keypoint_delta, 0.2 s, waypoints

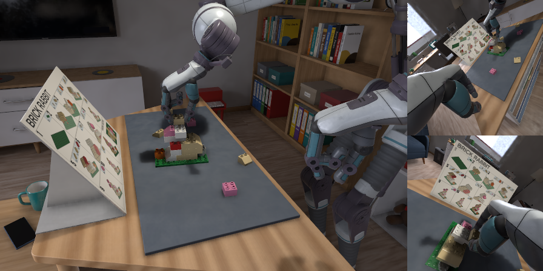R -73 337 759, -4 100 1, -99 -4 -15, 13, tips 21 35 153, 23 81 154, 9 56 79. L 234 292 413, 0 100 0, 97 0 -23, 4, tips 22 -40 153, 24 -75 155, 9 -54 93. Camera 471, 0 47 88, 100 -1 0

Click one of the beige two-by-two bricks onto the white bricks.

R500505500487499498512500502t502521494i503480494m500500500 L499500500496501501505501499t500500500i500500500m500500500
